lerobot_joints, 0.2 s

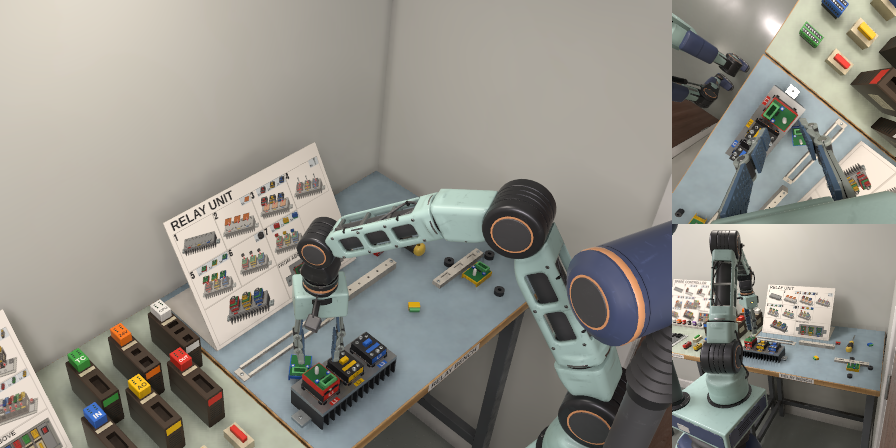R joints -21 27 7 97 -4 56 -120, 483 219 149, 0 -1 -100, 52 86 0, 52. Torso joints 365. Base. Camera -337 883 1382, 58 -49 -65, -62 -78 4
{"j1.pos": -20.6, "j2.pos": 27.1, "j3.pos": 7.2, "j4.pos": 96.9, "j5.pos": -4.5, "j6.pos": 56.2, "j7.pos": -119.5, "grip.pos": 38, "t1.pos": 365.4, "forward.pos": 0.0, "left.pos": 0.0, "turn_left.pos": 0.0}

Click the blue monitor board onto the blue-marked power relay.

{"j1.pos": -23.5, "j2.pos": 27.9, "j3.pos": 2.6, "j4.pos": 95.5, "j5.pos": -2.0, "j6.pos": 56.7, "j7.pos": -103.9, "grip.pos": 38, "t1.pos": 365.6, "forward.pos": 0.0, "left.pos": 0.0, "turn_left.pos": 0.0}
